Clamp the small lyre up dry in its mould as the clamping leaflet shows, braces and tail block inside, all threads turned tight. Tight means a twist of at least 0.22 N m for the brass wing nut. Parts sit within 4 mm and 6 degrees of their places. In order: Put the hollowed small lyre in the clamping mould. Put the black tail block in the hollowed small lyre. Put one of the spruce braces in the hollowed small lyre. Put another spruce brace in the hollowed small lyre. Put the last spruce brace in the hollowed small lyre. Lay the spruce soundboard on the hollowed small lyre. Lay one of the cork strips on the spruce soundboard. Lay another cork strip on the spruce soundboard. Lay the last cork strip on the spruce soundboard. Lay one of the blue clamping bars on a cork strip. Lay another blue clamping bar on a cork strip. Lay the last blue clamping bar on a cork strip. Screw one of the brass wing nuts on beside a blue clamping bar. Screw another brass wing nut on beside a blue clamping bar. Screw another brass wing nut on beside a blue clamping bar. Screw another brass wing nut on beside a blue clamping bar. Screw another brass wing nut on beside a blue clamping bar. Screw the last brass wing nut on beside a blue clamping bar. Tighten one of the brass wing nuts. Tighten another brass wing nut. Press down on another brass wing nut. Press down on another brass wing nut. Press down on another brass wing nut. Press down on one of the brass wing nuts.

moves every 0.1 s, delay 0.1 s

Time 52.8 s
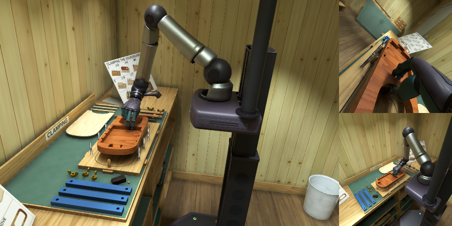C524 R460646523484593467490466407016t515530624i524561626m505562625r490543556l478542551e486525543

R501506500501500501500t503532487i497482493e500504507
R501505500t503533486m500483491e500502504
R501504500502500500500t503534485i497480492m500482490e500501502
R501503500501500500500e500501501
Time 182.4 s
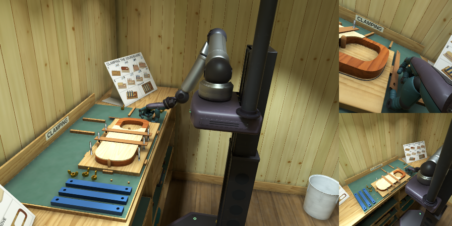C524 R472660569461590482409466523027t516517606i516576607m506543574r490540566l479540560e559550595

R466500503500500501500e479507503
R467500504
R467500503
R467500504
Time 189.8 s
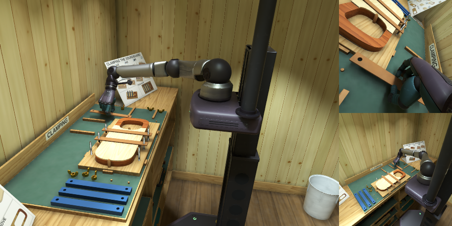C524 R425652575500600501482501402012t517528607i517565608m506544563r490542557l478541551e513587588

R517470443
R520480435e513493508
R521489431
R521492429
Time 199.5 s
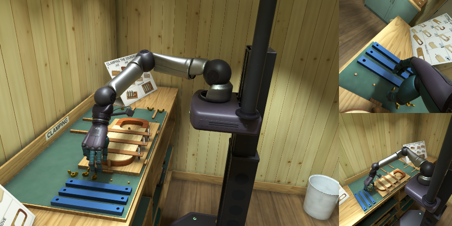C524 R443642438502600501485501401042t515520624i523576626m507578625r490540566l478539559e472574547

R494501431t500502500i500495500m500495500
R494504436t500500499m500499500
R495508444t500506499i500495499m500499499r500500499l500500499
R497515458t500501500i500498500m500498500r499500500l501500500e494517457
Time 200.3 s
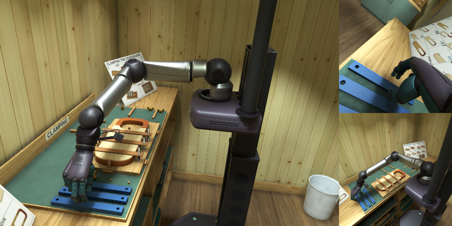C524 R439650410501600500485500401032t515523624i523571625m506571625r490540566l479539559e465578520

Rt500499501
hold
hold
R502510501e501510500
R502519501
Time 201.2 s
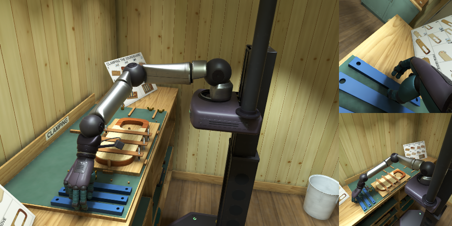C524 R440657410500600500485500401034t515522625i523571625m506572625r490540566l478539560e465582519

hold
Rt500506500i500496500m500496500
hold
R501499502t500506500i500496500m500496500
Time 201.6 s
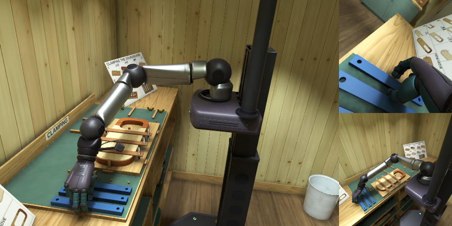C524 R440658410500600500485500401030t515525625i523569625m506570625r490540566l478539560e465583519

Rt500500499i500496500m500496500
Rt500500499i500498500m500499500
Rt501516495i499494498m500494497r500500498l501500499
Rt503533487i498487495m499487494r500500497l501500497
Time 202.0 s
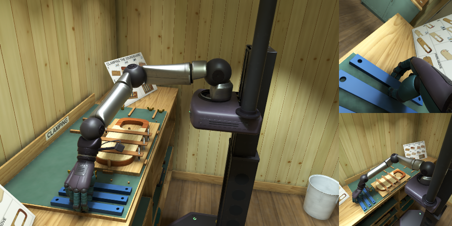C524 R440658410500600500485500401024t515527624i523566625m506566625r490540566l478539560e465583520

Rt505542480i498481493m499481491
Rr500500497l501500497
Ri498480493m499480491r500500497
Rt505536482i497481493m498481491r500500497l500500498
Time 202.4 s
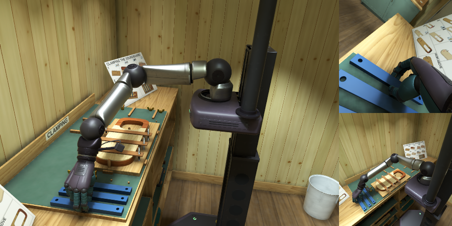C524 R440658410500600500485500401020t515531623i524566625m507566624r490540563l479540556e465583520

Rt504533485i497483494m498483493r500500497l500500498
Rt504529488i497485495m499485494l500500498
Rt503527490i498486496m500486495r500501497l500501498
Rt503525491i499487496m500487495l500501498
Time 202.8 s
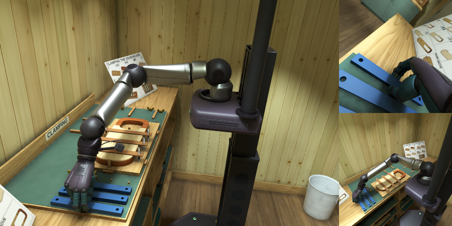C524 R440658410500600500485500401020t515531624i523566625m506566624r490540559l479540554e465583520

Rt502523491i499488496m500488495r500501498l500501498
Rt502521493i499489497m500489496
Rt501520493i499490497m499490496r499501499l500501499
Rt502522492i499489497m499489496
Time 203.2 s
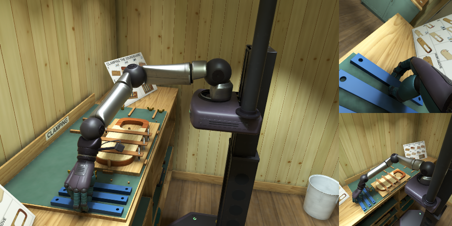C524 R440658410500600500485500401021t515530624i523566625m507566625r490541557l478541552e465583520

Rr500501499
Rt502524491i499488496m499488495r500501499
R502499502t502525491i499487496
Rr500501499
Rt502526490i498487496m500487495
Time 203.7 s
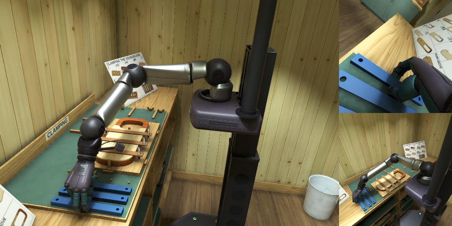C524 R440658410500600500485500401020t515531624i524566625m506566625r490542556l478542551e465583520

hold
R501498501
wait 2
R501496501
R501493501
R502488505
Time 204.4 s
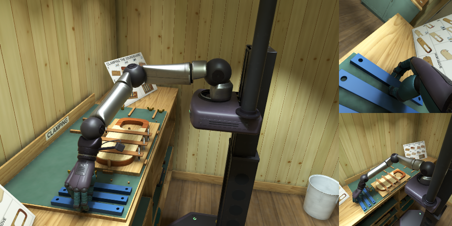C524 R440657410500600500485500401020t515531624i523566625m506566625r490543556l478542551e465582520

R503482512t502525491m499488495
R504478527e502487528
R506475542e506488544
R508475557
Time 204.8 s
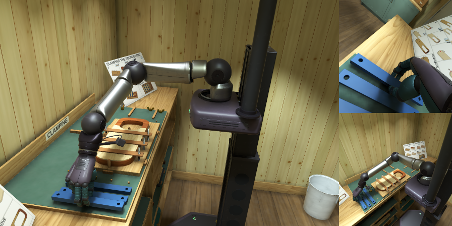C524 R440652414500600500485500401020t515531624i523566625m506566625r490543556l478542551e466578527

R509475565
R510476570e520485566
R510477571500500500500e525489567
R510476572
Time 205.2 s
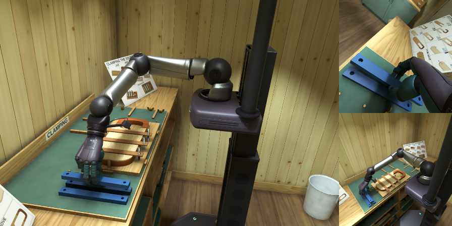C524 R443645434499600500485500401020t515531624i523566625m506566625r490543556l478542551e472574547

R510476572e535490564
R510476571
R510478569
R510480564e541497549
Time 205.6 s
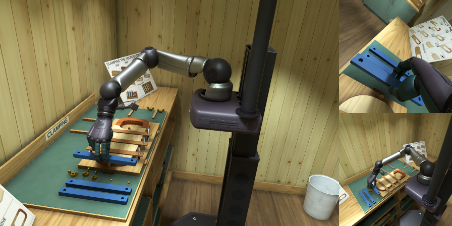C524 R447637456499600500485500401020t515531624i523566625m506566625r490543556l478542551e484570567

R509484557t502524491i499488496e539501542
R507491545e532505532
R505497533
R503501520
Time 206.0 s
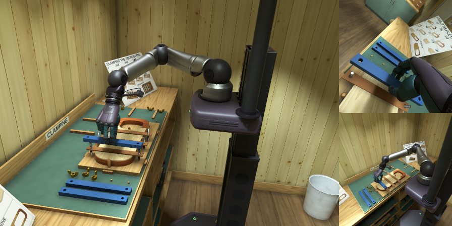C524 R450633474499600500485500401020t515531624i523566625m506566625r490543556l478542551e496571578

R502502510
hold
hold
hold
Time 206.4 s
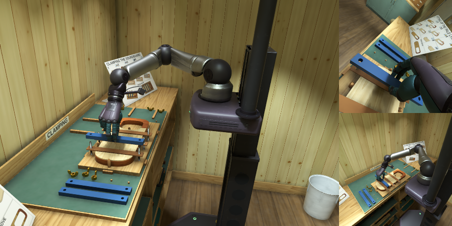C524 R450634477500600500485500401020t515531624i523566625m506566625r490543556l478542551e498571580

hold
hold
hold
R501500499
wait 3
R500502500
R499505500500499501500
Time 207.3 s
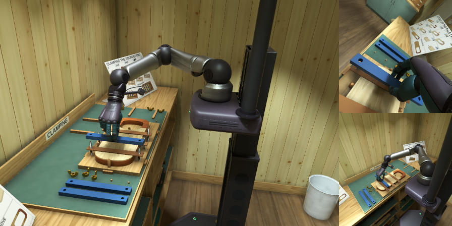C524 R450634477500600500485500401020t515531624i523566625m506566625r490543556l478542551e497571579

R499506500
R499506499
R500505498
R501504498
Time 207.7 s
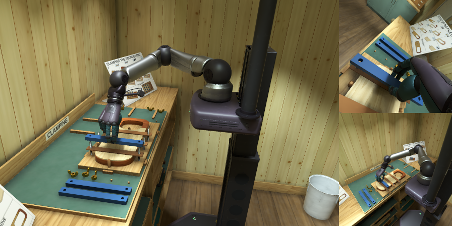C524 R449636477499600500486500401020t515531624i523566625m506566625r490543556l478542551e497572579

R501504498
R501504499
R501503498
R501502498
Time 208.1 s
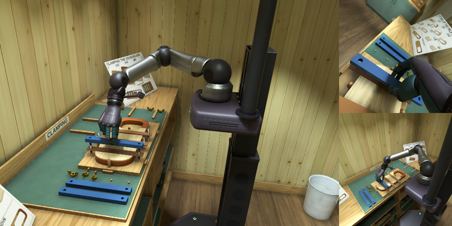C524 R449638476499600500486500401020t515531624i523566625m506566625r490543556l478542551e496573579

R501501498
R501501500
R501501502
R501501504
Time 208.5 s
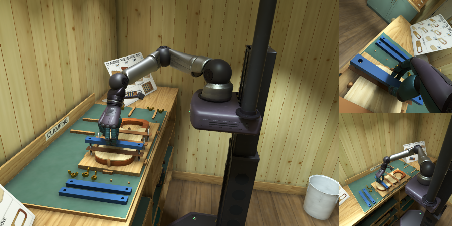C524 R449638476499600500486500401020t515531624i523566625m506566625r490543556l478542551e496573578

hold
R501500501
R501500499
R501501499t501525491i498487496m500487495
hold
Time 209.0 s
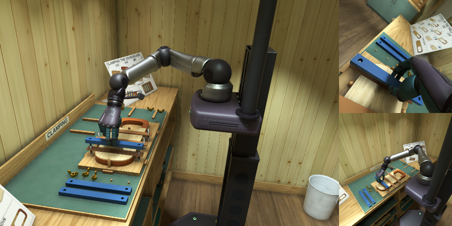C524 R449638477499600500486500401020t515531624i523566625m506566625r490543556l478542551e496573579

hold
hold
R501504500
R501509500t502524491m499488495
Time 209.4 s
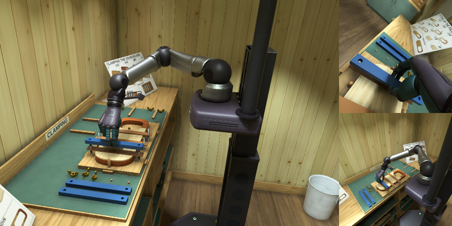C524 R449639476499600500486500401020t515530624i523566625m507566625r490543556l478542551e496573579

R501513500e500512500
R501515500
R502512500
R502509500t501519494i499491497m500491496
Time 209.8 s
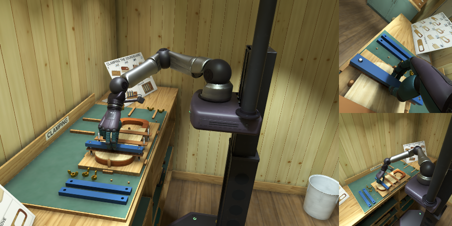C524 R449643476499600500486500401020t515530624i523566625m506566625r490543556l478542551e496576578

Rt500506498i500497499m500497499
Rt500499500i500501500m500501500
Rt500497500i500503500m500503500
R501499500499500500500t500495500i500505500m500505500
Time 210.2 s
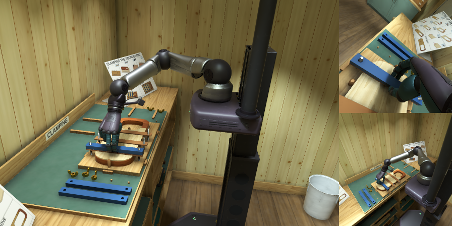C524 R450645476499600500486500401025t515528624i523568625m507568625r490543556l478542551e496577578

Rt500492500i500507500m500506500r500498504l501498502
Rt500494500i500503500m500503500r500499504l500498505
Rr500498507l500499504
Rl500499503
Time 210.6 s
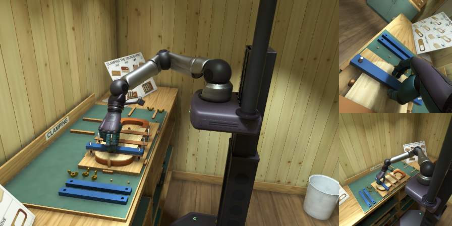C524 R450645476499600499486499401036t515521624i523573625m507573625r490541560l478540555e496577579

Rr500500504l500500502
Ri501500501m500500501r500500502
Rr500500502l501500502
Rr500500502
Rl500500502
Rr500500501l500500502
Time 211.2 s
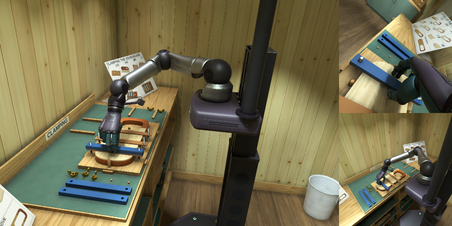C524 R450645476499600499486499401036t515521624i524573626m507573626r490541566l479539559e496577579

R501499499i500498499m500499499
R500492492t501505500i499496499m500497499r500500499l501500500
R499486482t501500500i500499500m500499500r499500500
R497486465t501505500i500498500m500497500r500500499l500500499e475488476
R495491450501500500500t500499500i500502500m500501500r500500501l500500501
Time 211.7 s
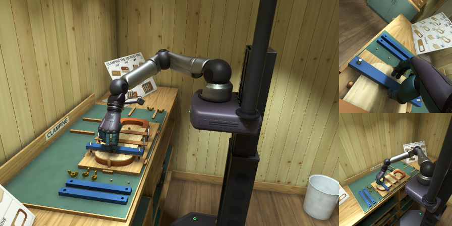C524 R449642473499600499486499401032t515523624i524570625m507571625r490540566l479539559e493575576

R494496439i500501500l500500501e459494453
R493500434e458497446
R494502432e461500443
R494503431500500500500e463502440
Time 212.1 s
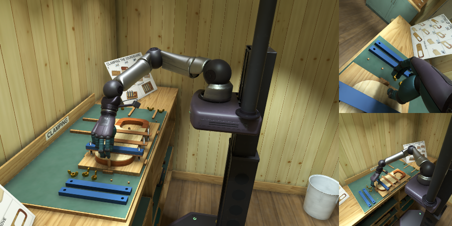C524 R446641455499600500486500401034t515523624i524571625m507571625r490541566l479539560e480573561

R494504432e468501437
R494506433
R495508439500501500500
R496511447e484509448
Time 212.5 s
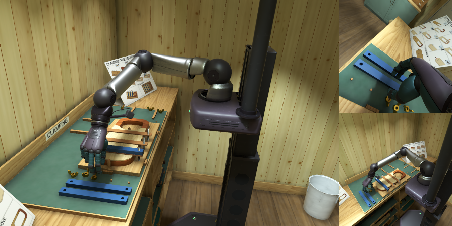C524 R443643434500600501486501401034t515522624i524571625m507572625r490541566l479539560e470573541

R497517462e490514462
R498521477e495518476
R499517489
hold
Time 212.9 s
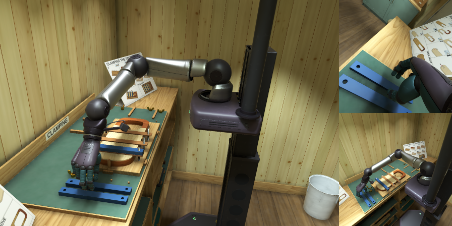C524 R441648422500600501485501401034t515522624i524571625m507572625r490541566l479539560e467577532

R502504499
hold
hold
hold
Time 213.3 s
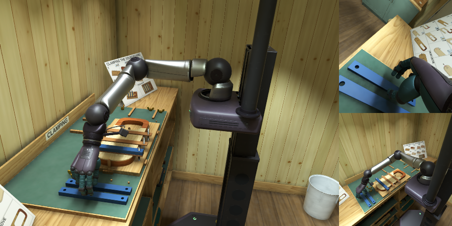C524 R441650421500600501485501401034t515522624i524571625m507572625r490541567l479539560e467578531

hold
hold
hold
R501498502
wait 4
R501510501
R501519501
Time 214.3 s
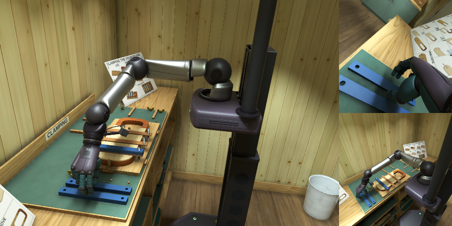C524 R441650421500600501485501401034t515522624i524571625m507572625r490541566l479539560e467578531

R501524501
R501520501
R501513501
hold
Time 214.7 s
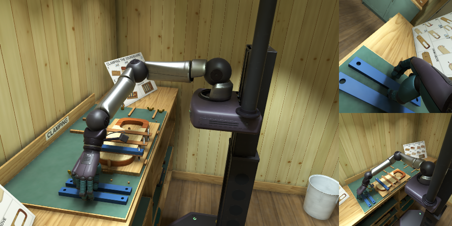C524 R441657421500600501485501401034t515522624i524571625m507572625r490541566l479539560e467581530

hold
Rt500504500i500496500m500496500
hold
R501499502t500504500i500496500m500496500
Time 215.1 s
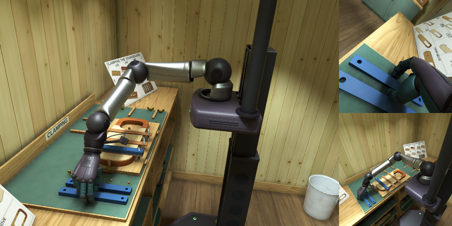C524 R441658421500600501485501401030t515524624i524569625m507570625r490541566l479539560e467582530

Rt500504500i500496500m500496500
Ri500496500m500496500
Rt500499500i500501500m500501500
Rt501515496i499493498m499494498r500500498l500500498
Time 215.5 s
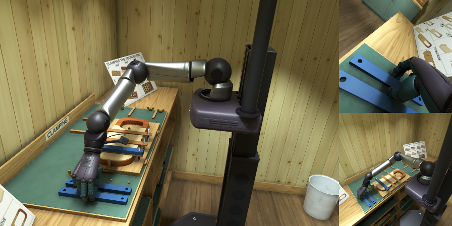C524 R441658421500600501485501401024t515526624i524566625m507566625r490541566l479539560e467581530

Rt503531488i498486495m499487494r500500497
Rt505539481i497480492m499481491l501500497
Rt504536483r500500497
R501498502t504535484i497480493m499481492r500500497l501501497
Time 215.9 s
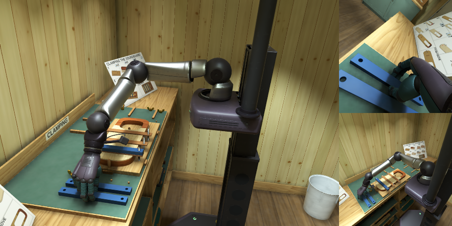C524 R441658421500600501485501401020t516531623i523565625m506565625r490540563l479539557e467582530

Rt503533485m499482492r500500497
Rt503530488i499482494m499484493r500500497l500500498
Rt502526491i499486496m500487495r500500497l500500498
Rt502522493i499488497m500489496l500500498
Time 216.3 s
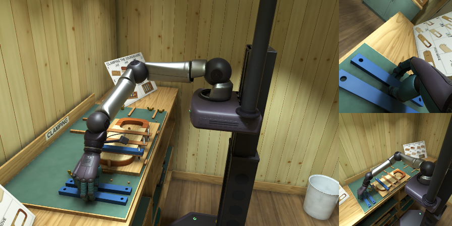C524 R441658422500600501485501401020t515530624i524565625m506565625r490540560l479540554e467581531

Rt501519494i498490497m500491497r500501497l500501498
Rt501515495i499492497m500492497l500501498
Rt500512497i499493498m500494498
Rt500511497r499501499l500501499
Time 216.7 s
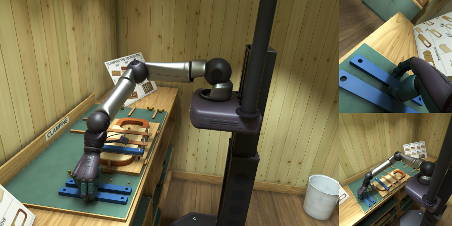C524 R441658422500600501485501401021t515529624i523565625m507565625r490541557l479541552e467581531

Rt501517495i499491498m499491497
R502497501t502519494r499501499
R502493501t502520494i499490497m499490496r500501499
R501486501t501519494e500499502
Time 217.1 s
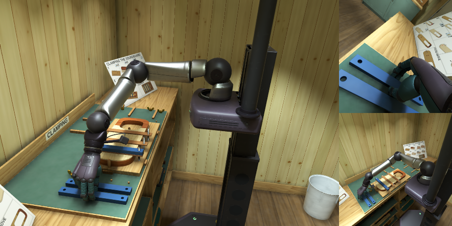C524 R441657422500600501485501401021t515529624i523564625m506565625r490542556l478542551e467581531

R501479503e500493505
R502472514t501518495m500491497r500501500e503490517
R504468528e506484528
R506468544
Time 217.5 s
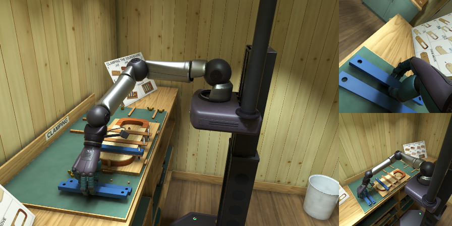C524 R442650425500600501485501401021t515528624i524564625m506565625r490543556l478542551e468578535

R508471555t502517495i499492498
R509475563m500492497e523487559
R509477566t501516496e528491561
R509479567t501515496i499492498m500493497
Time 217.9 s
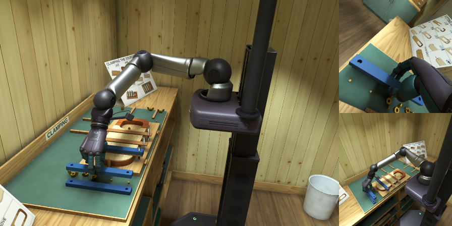C524 R444642443499600500485500401021t515528624i524564625m507565625r490543556l478542551e474573552

R509479568t501514496i499493498
R509480568t501513496e540494556
R509480568t501513497i499494498m499494498
R509480567e546501550
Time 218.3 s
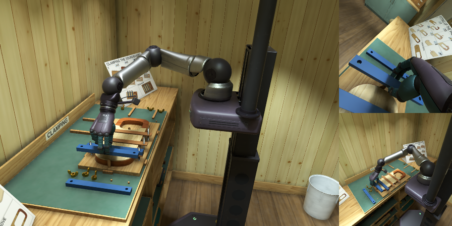C524 R448635464499600500485500401021t515528624i524564625m507564625r490543556l478542551e487571570

R509480567t501515496i499493498m499493498
R509482566
R509484564e548502536
R508490558t501514496
